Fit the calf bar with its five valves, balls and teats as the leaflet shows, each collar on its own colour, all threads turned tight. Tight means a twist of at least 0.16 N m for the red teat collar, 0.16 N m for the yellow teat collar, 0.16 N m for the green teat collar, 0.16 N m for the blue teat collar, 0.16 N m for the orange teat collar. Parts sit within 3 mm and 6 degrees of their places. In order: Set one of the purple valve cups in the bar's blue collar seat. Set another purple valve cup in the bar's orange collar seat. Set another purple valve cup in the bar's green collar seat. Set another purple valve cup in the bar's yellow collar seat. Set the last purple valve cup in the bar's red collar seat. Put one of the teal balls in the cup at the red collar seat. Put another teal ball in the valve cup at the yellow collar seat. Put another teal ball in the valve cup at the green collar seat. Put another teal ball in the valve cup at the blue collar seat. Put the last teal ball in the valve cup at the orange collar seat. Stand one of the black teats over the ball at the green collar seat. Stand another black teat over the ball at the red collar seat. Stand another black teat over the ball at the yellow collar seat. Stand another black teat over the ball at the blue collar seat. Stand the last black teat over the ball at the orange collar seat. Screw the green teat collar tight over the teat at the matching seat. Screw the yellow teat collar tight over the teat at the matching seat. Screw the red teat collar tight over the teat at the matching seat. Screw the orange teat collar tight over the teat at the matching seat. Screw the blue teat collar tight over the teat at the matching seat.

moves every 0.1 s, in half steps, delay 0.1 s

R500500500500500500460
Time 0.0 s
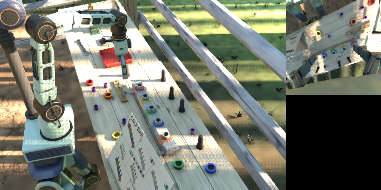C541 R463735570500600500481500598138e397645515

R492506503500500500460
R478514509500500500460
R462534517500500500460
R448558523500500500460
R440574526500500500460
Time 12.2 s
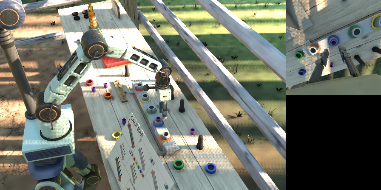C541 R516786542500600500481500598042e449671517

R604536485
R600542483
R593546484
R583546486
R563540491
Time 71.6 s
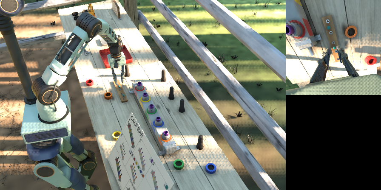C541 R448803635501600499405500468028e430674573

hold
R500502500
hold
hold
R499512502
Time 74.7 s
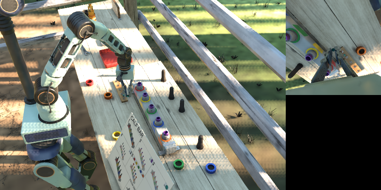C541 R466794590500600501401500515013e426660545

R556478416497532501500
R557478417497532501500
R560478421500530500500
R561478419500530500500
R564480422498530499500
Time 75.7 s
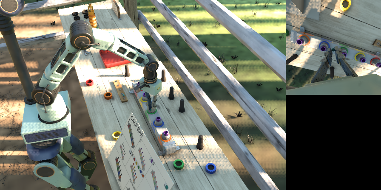C541 R500784548499600501423499563013e432663528

R534502472498508499500
R518506487
R507506495
R503504499
hold
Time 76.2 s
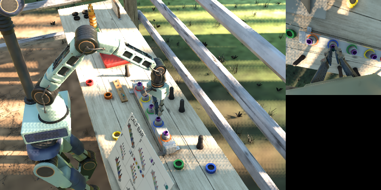C541 R505785544499600500425500566013e435666526

R499502502
hold
R500500500
R500502500
R503510499
R503520499
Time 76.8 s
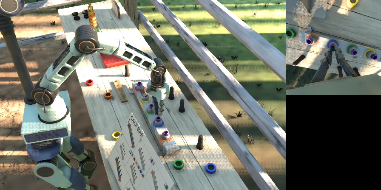C541 R505786544500600500425500566013e435666527

R503522499
R501520498
R501514498
R500506500
R500502500
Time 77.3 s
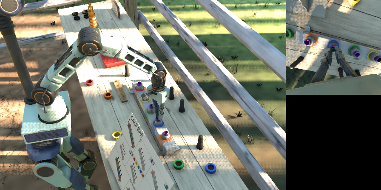C541 R506790544500600500425500566013e437668527

hold
hold
R500500500501500498509
hold
R500500500500500500500
hold
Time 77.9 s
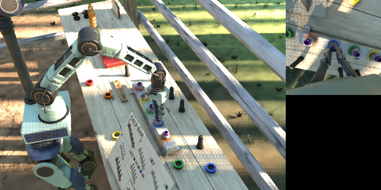C541 R505791544500600500425500566022e437668526

R497492505500498500506
R490480515500494500500
R473474536500486500500
R456476561500478500500
R444482575500470500500
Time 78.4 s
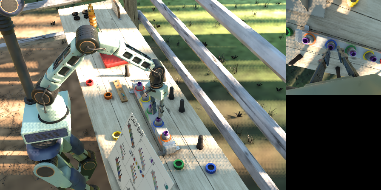C541 R502787549500600500420500560028e433664529

R441490582500466500500
R443496579499466502500
R442502580499464502500
R445506578500464500500e493494519
R446510576502464501500
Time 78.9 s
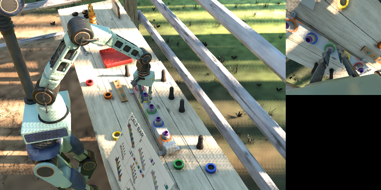C541 R486785571500600499405501532028e427659536

R445516573502464501500
R444520575502464501500
R447522574500466500500
R447526574499466502500
R443530577501464503500
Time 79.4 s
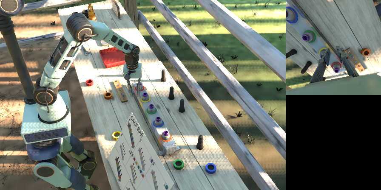C541 R473789589501600500400501502028e427660542

R443536579502466501500
R448540572501470498500
R453542566500472500500
R464538549502480501500
R479528528
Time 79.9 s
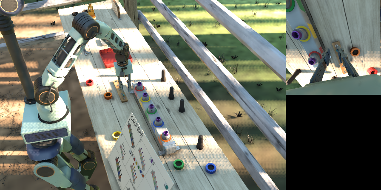C541 R458799610500600499404500471028e431666555

R488516514
R495508506500500500500
R499504502
hold
hold
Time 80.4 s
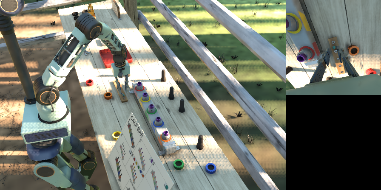C541 R455804614500600500405500468028e432669560

hold
R499512502
R497526501
R497532501
R497528501
R500520500
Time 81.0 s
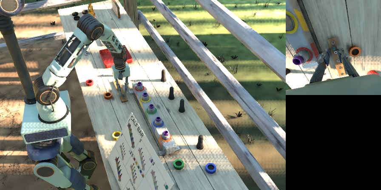C541 R454808614500600500405500468028e434671562

R500512500
R500506500
hold
hold
R500500500500500500483
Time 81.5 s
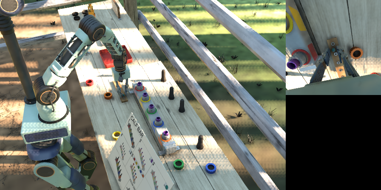C541 R454812614500600500405500468028e435673563

hold
hold
hold
hold
hold
R506482492500502500500
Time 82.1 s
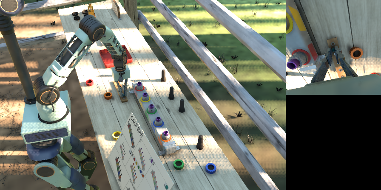C541 R454812614500600500405500468013e435673563

R513466479500506500500
R527454455500514500500
R540452435500520500500
R550452422500524500500
R552456419500526500500
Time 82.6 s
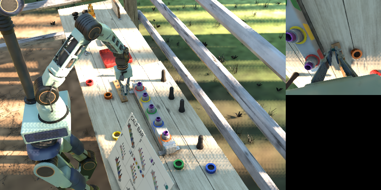C541 R460802606500600500403500477013e432667554

R550460418499528502500
R551464416499530502500
R554466415500530500500
R554470415498530499500
R555472413498532499500
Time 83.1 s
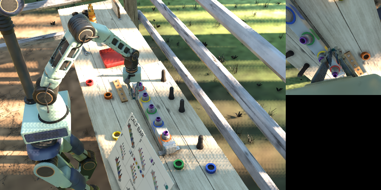C541 R474791582500600501400500504013e428660539

R555474413500530500500
R558478413500530500500
R557480410500532500500
R555484413498532499500
R555486413498530499500
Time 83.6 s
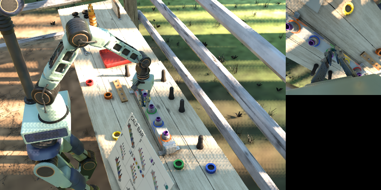C541 R489785558500600501406500533013e427659529

R556488412500528500500
R557492410500528500500
R558498408498526499500
R555502413498524499500
R549506421498520499500
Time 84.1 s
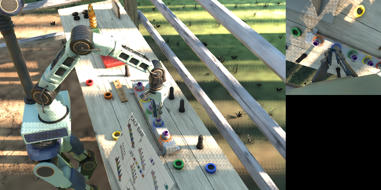C541 R506782531500600500419500559013e434665519

R540510439500514500500
R526512462e518522478
R513512479e509514487
R504508493e502506496
R501506498e502502501
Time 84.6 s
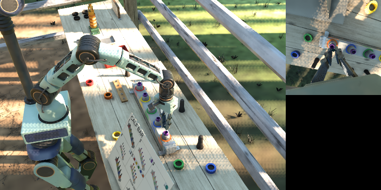C541 R514785519500600501425499566013e438671515

R500504500498500499500
hold
hold
R501510498
R504520497
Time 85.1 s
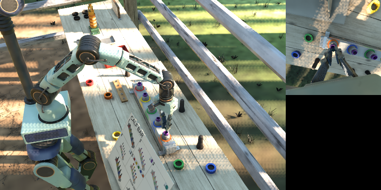C541 R514785519500600500425500566013e438670515

R503524499
R503518499
R500512500
R500508500
hold
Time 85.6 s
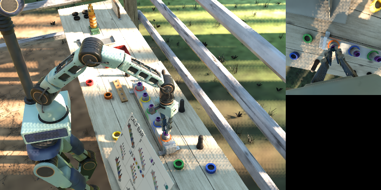C541 R514790518500600500425500566013e440673515

hold
hold
R500500500500500500509
hold
hold
hold
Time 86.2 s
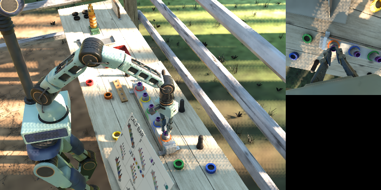C541 R514791518500600500425500566022e440673515

R502494505500500500520
R507482517
R516478539
R528480565
R534488584
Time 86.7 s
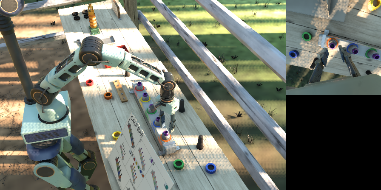C541 R516787523500600500425500566042e441673517

R537492590
R539494591
R539496591
R536500592
R536502592
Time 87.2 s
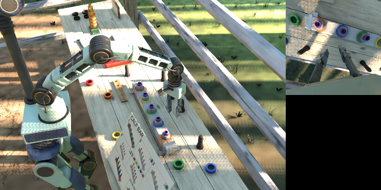C541 R526785547500600500425500566042e448680529

R538502593
R538504593
R536508588
R533510577
R526512560
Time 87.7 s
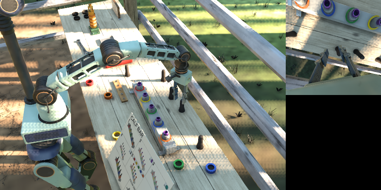C541 R537786574499600500425500566042e457698547

R517512538
R509510518
R504506506
R504502502
hold
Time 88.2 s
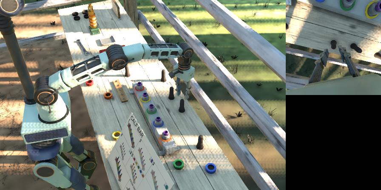C541 R540789581500600500425500566042e459705551

hold
hold
R500516500
R501534503
R501546503
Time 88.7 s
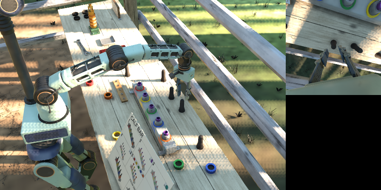C541 R540792582500600500425500566042e460706551

R502546501
R498544499
R500538500
R500528500
R502516501
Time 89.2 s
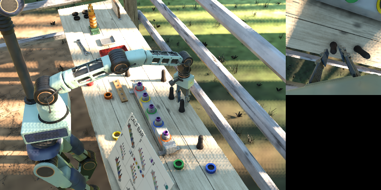C541 R540803582500600500425500566042e461711552

hold
hold
R500500500500500500481
hold
hold
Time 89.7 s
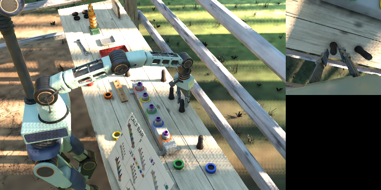C541 R541804582500600500425500566030e461712552

hold
hold
hold
R495482497
R485462495
R462442487
